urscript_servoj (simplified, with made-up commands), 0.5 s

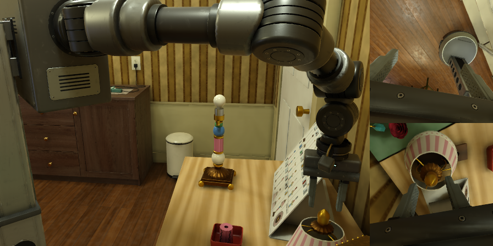R joints 95 65 -124 82 -61 6 72, 460 -581 961, 0 0 -100, -57 82 0, 47. L joints 1 133 2 127 -63 35 136, 332 476 1274, 0 0 -100, 0 -100 0, 110. Torso joints 870. Base. Camera -174 -912 1364, 56 77 -31, 81 -59 -1
right: servoj([1.6598, 1.1414, -2.1618, 1.4309, -1.0716, 0.1065, 1.2639])
right: rq_move(145)
left: servoj([0.0198, 2.3144, 0.0432, 2.2220, -1.1048, 0.6069, 2.3789])
left: rq_move(0)
set_torso([0.870])
set_base([0.000, 0.000, 0.0000])

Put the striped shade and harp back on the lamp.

right: servoj([1.5390, 1.1000, -2.1537, 1.3628, -0.9688, 0.1056, 1.2583])
left: servoj([0.0225, 2.3132, 0.0411, 2.2226, -1.1058, 0.6065, 2.3774])
set_base([0.000, 0.000, 0.0003])
